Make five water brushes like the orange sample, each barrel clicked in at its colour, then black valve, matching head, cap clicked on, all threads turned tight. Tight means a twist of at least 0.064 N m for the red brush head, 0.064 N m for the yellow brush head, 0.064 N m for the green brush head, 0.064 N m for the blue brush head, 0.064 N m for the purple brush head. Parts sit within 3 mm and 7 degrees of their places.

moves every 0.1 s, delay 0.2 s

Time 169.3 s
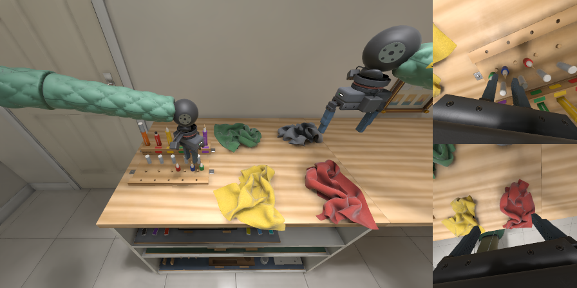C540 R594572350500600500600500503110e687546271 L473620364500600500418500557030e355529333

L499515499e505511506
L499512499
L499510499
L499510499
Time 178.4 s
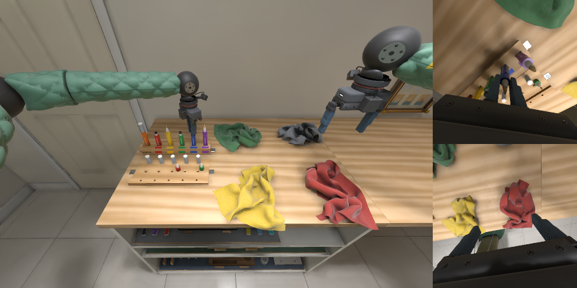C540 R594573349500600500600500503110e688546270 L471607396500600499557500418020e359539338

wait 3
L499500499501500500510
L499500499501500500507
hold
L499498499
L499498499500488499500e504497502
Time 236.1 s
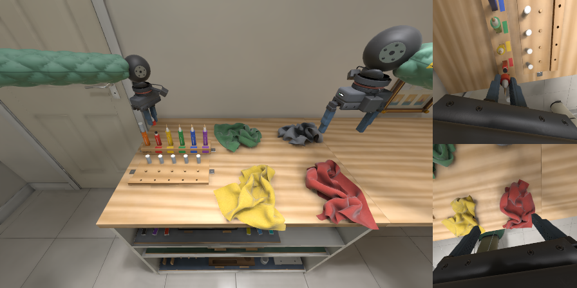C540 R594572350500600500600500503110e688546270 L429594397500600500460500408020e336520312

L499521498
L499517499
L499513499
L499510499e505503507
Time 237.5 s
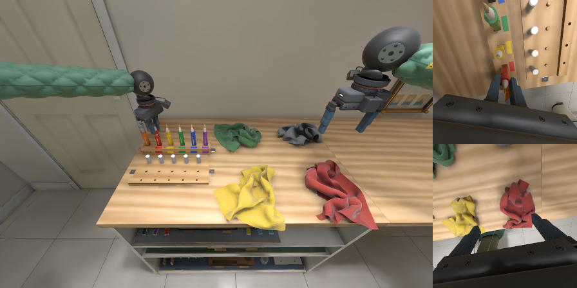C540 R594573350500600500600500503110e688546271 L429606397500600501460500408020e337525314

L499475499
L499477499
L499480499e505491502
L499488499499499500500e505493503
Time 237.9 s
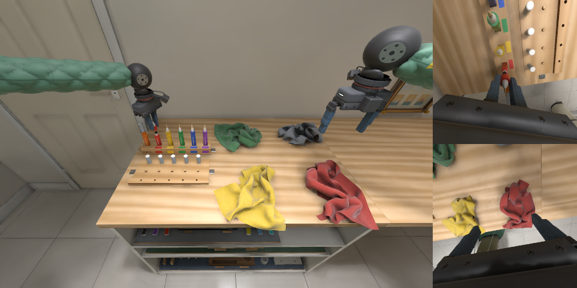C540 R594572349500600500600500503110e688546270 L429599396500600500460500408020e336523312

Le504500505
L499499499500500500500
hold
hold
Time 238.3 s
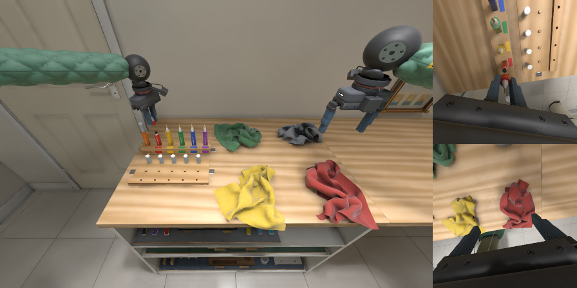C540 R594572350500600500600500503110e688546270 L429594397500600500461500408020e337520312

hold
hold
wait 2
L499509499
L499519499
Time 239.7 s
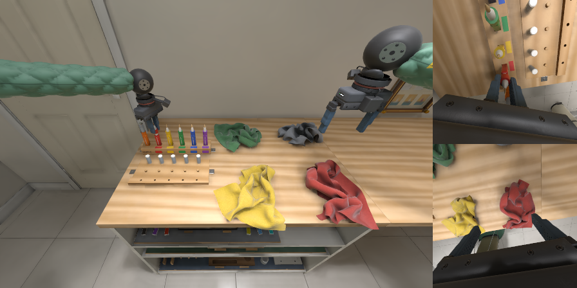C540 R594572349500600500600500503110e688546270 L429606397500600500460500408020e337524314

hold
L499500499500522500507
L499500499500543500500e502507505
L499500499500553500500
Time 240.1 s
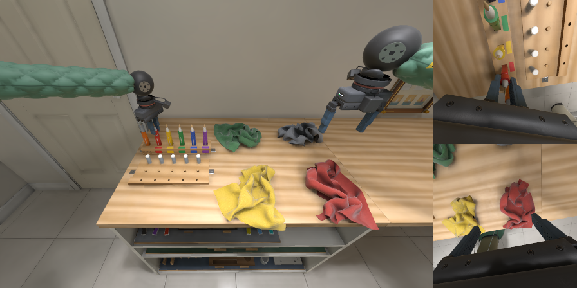C540 R594572350500600500600500503110e688546270 L429607397500600500458500409020e337525314

L499500499500554500500e501507504
L499500499500554499500
L499500499500553500500e501508504
L499500499501554500500e502505504
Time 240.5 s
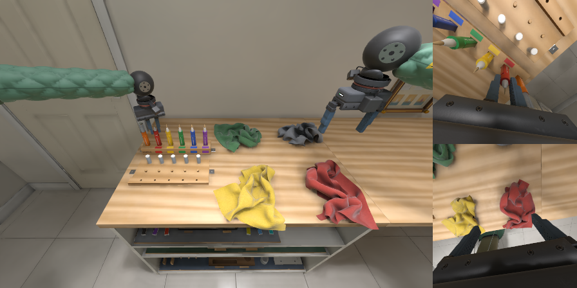C540 R594572350500600500600500503110e688546270 L429607397500600500407500463020e336527314

L500500499501554500500
L499500499500553500500
L499500499500553500500e503506505
L499500499500554500500
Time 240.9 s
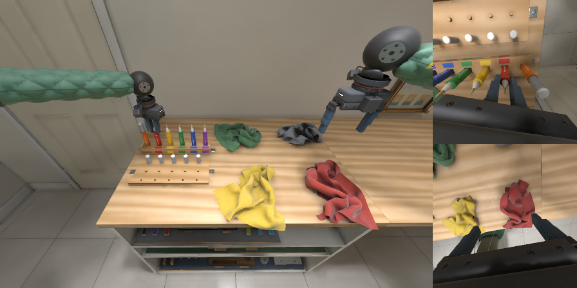C540 R594572350500600500600500503110e688546270 L429607397500600500408500538021e335530314

L499500499500553500500e503505505
L499500499500552500500
L499500499500553500500e503505505
L499500499500554500500
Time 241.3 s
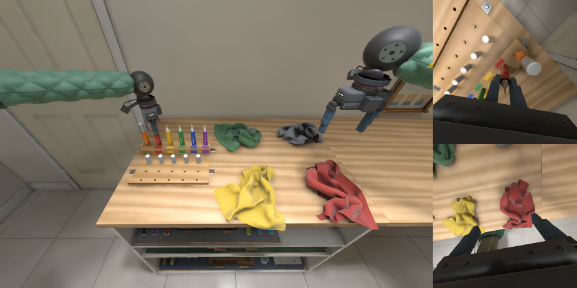C540 R594572350500600500600500503110e688546270 L429607397500600500461500592021e335532314

L499500499500554500500
L499500499500553500500e502506504
L499500499501554500500
L499499499501554500500e502506504
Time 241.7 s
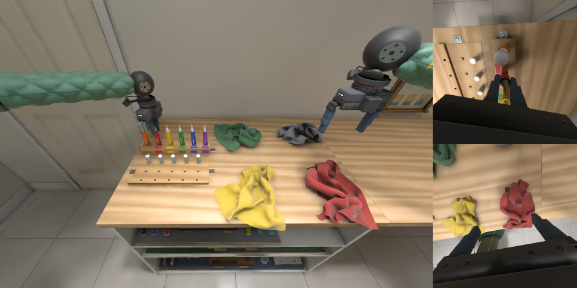C540 R594572350500600500600500503110e688546270 L429607397500600500536500593021e335534314

L499499499500553500500e502505504
L499499499500553500500
L499499499500553500500e502506504
L499499499500553500500
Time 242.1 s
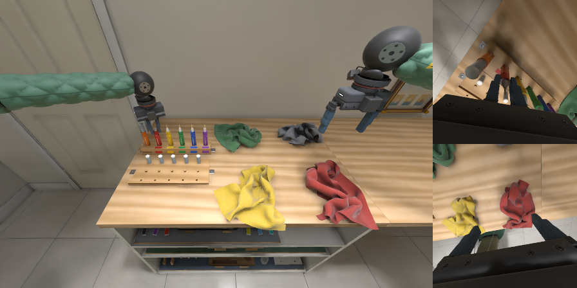C540 R594572350500600500600500503110e688546270 L429607397500600500592500540021e334535314

L499499499500554500500e503503504
L499499499500552499500
L499499499500549500500e503503504
L499499499500531500500
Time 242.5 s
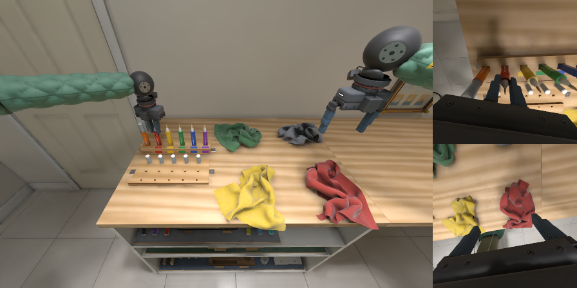C540 R594572349500600500600500503110e688546270 L429607397500600500593500464020e334537314

L500499499500512500500
hold
hold
L499499499500500500510
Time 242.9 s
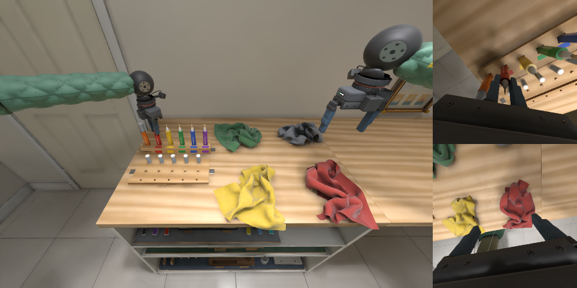C540 R594572349500600500600500503110e688546270 L429607397500600500574500432020e334537314

L499499499500500500507
hold
hold
L499499499500496499500
L499499499501477499500
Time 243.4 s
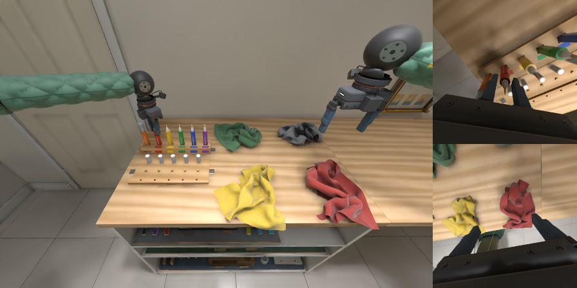C540 R594572349500600500600500503110e688546270 L429607397500600500574500432028e334537314

L499499499500456500500e503499504
L499499499500445500500
L500498499500442500500e505496505
L499499499500443500500
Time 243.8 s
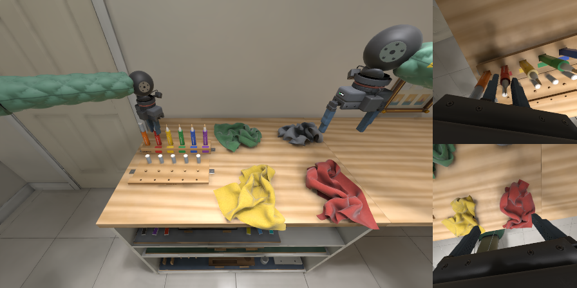C540 R594572349500600500600500503110e688546270 L429607396500600500591500459027e334537314

L499498499500443500500e505497505
L499499499500442500500
L499499499500444500500e505496505
L499500499500442500500
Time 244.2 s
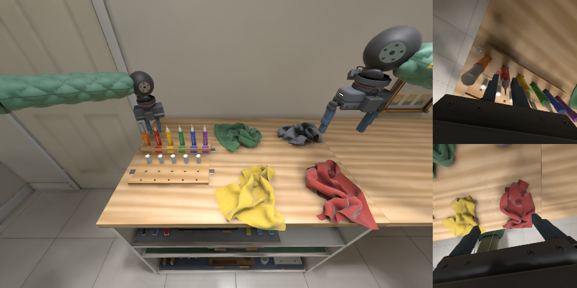C540 R594572349500600500600500503110e688546270 L429607397500600500591500541027e334536314

L499498499500442500500e504497504
L499498499500442500500
L499498499500442500500e505494504
L499499499500442500500
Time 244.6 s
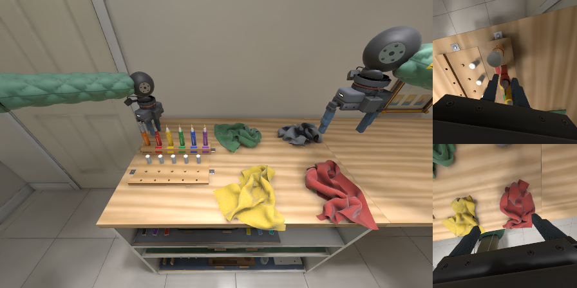C540 R594573349500600500600500503110e688546270 L429607397500600500532500595027e334534314

L500498499500444500500e505496505
L499499499500443500500
L499499499500443500500e504496504
L499499499500442499500
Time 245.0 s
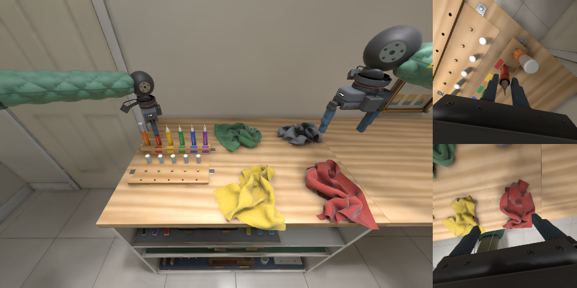C540 R594572349500600500600500503110e688546270 L429607397500600500451500587027e335532314

L499498499500443499500e505495504
L499499498500443500500
L500499499500443500500e506494505
L500499499500442500500
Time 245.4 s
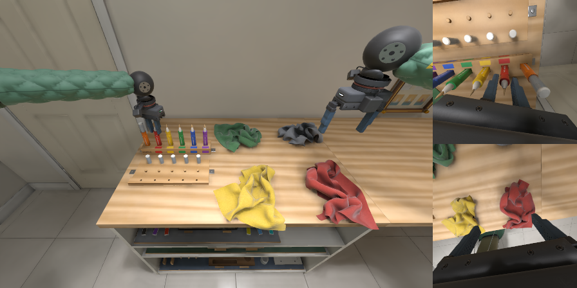C540 R594572349500600500600500503110e688546270 L429607397500600500402500522027e335530314

L499498499500443500500e504497504
L499499499500442500500e505497505
L499499499500442500500e505494504
L499499499500444500500
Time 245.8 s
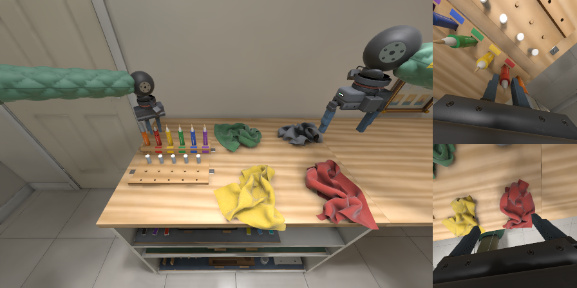C540 R594572349500600500600500503110e688546270 L429607397500600500418500443027e336527314

L499498499500444500500e505495504
L499499499500443500500
L499499499500447500500e505495504
L499499499500465500500
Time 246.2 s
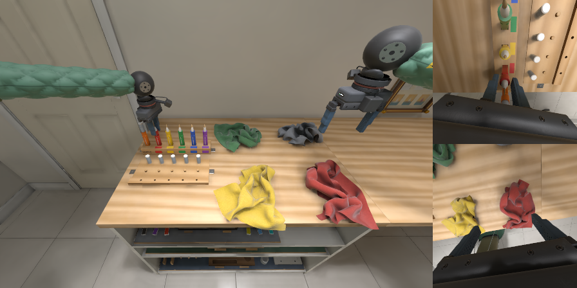C540 R594572349500600500600500503110e688546270 L429607397500600500487500401027e337524314

L499498499501486500500
hold
L499499498500500500497
hold
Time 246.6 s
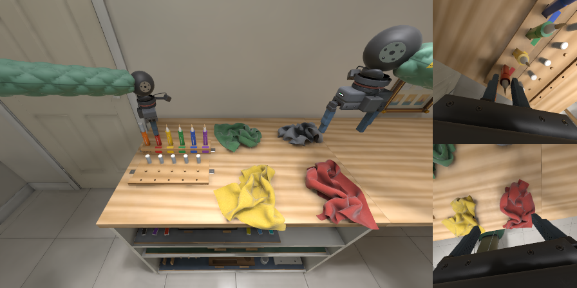C540 R594572349500600500600500503110e688546270 L429607397500600500538500407027e338522314

L499499499500501499497
hold
L499499499500500500497
hold
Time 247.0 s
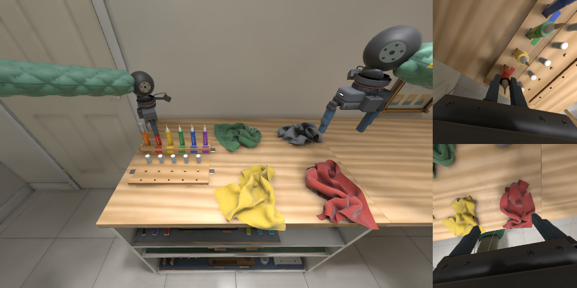C540 R594572349500600500600500503110e688546270 L429607396500600500537500407021e337522314

L500499499500504500497
L499499499500523500500e503504505
L499499499500544500500
L499499499500555500500e501509505
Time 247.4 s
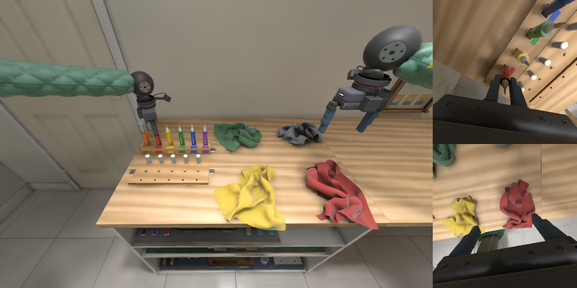C540 R594572349500600500600500503110e688546270 L429607397500600500536500407021e337523314

L499499499500557499500e501507504
L499499499500557499500
L499499499501557500500e501509504
L499499499501558500500
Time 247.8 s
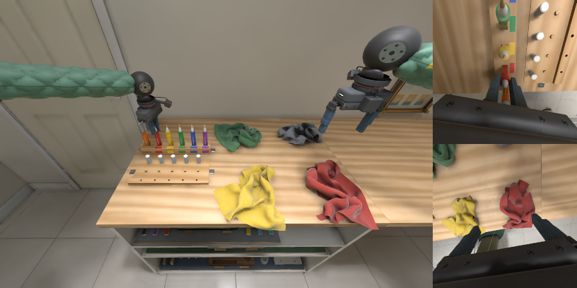C540 R594572349500600500600500503110e688546270 L429607397500600500465500406021e337525314

L499499499500557500500e502507505
L499499499500556500500
L500499499500558500500e502507505
L499499499500558500500
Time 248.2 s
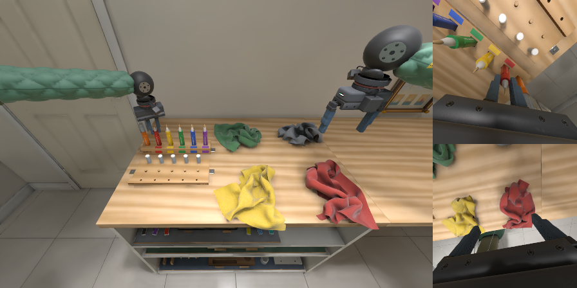C540 R594572349500600500600500503110e688546270 L429607397500600500407500462021e336528314

L499499499500557500500e503506505
L499499499500558500500
L499499499500557500500e502505504
L499499499500558500500
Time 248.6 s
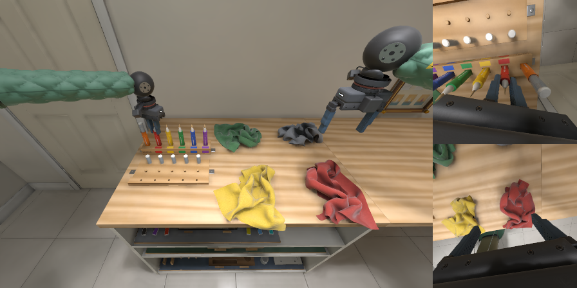C540 R594572349500600500600500503110e688546270 L429607397500600500410500544021e335530314

L499499499501557500500e502506504
L499499499501558500500
L499499499500557500500e502505504
L499499499500557500500
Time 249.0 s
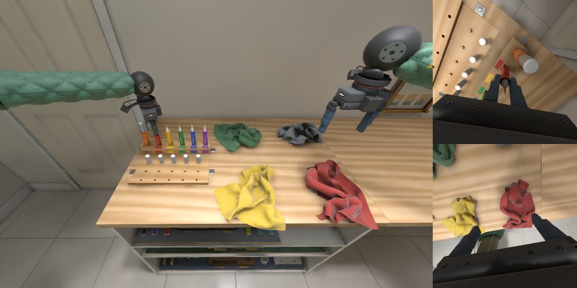C540 R594572349500600500600500503110e688546270 L429607397500600500473500596021e335532314

L499499499500557500500e502505504
L499499499500558500500
L499499499500558500500e502505504
L499499499501558500500
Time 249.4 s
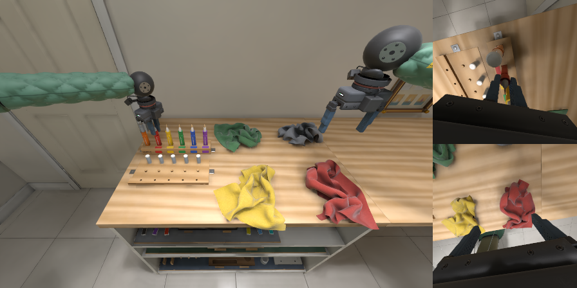C540 R594572350500600500600500503110e688546270 L429607396500600500552500585021e334534314

L499499499501557499500e503504504
L499499499500556500500
L499499499500557500500e503506505
L499499499500558500500
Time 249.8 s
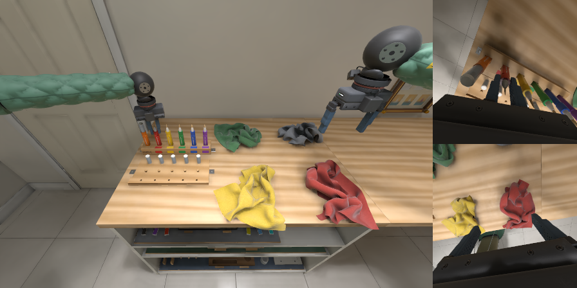C540 R594572349500600500600500503110e688546270 L429607396500600500598500518021e334536314

L499499500500553499500e503503504
L499499499500534500500
L500499499501513500500
hold
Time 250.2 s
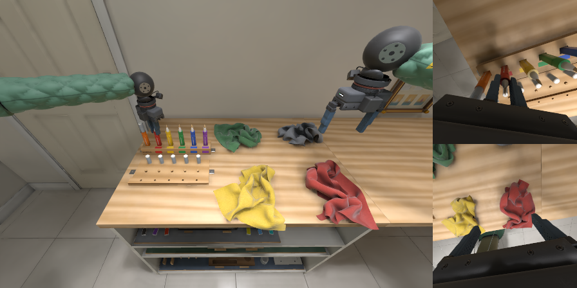C540 R594572349500600500600500503110e688546270 L429607397500600499580499440021e334538314

hold
L499499499500499500507
hold
hold
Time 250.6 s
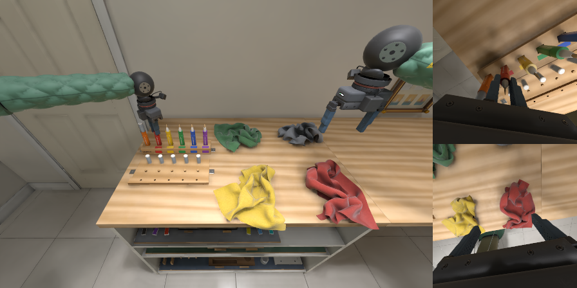C540 R594572350500600500600500503110e688546270 L429607397500600500573500431021e334537314

hold
L499498499500497500500
L499498499500477500500
L499499499500456500500e503500504
L499500499500444500500
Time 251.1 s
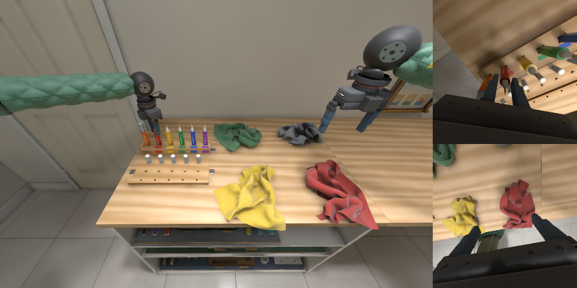C540 R594572349500600500600500503110e688546270 L429607397500600500574500433028e334537314

L499499499500442500500e504496504
L499499499500442500500
L499498499500442500500e504497504
L499499499500443500500
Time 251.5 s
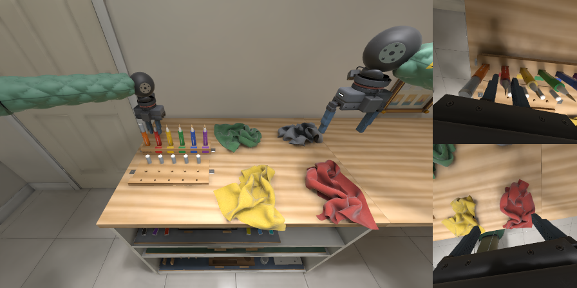C540 R594572349500600500600500503110e688546270 L429608397500600500600500498028e334537314

L499498499500442500500e504497504
L499499499500442500500
L499498499500443500500e504496504
L499499499500442500500
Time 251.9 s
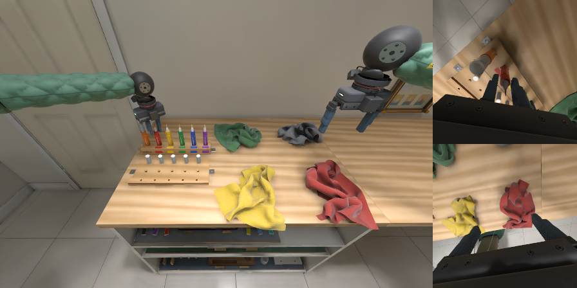C540 R594572349500600500600500503110e688546270 L429608397500600500568500573028e334535314

L500498499500443500500e504496504
L500499498500442500500
L499498499500443500500e504497504
L499499499500442500500e504497504
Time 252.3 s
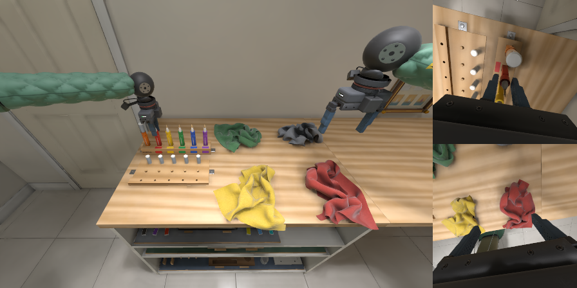C540 R594572349500600500600500503110e688546270 L429608397500600500491500600028e335533314

L499499499500442500500e505494504
L499499499500443500500
L499498499500442500500e505497505
L499499499500442500500
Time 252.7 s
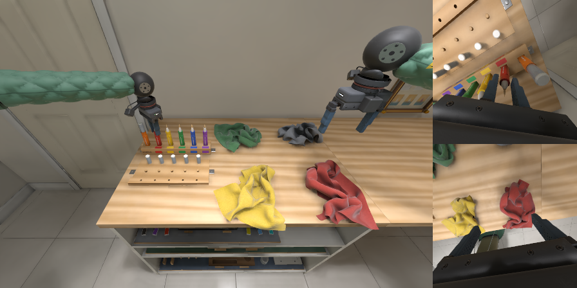C540 R594572349500600500600500503110e688546270 L429608396500600500420500561028e335531314

L499499499500443500500e506494505
L499500499500443500500
L500498499500443500500e505494504
L499499498500442500500
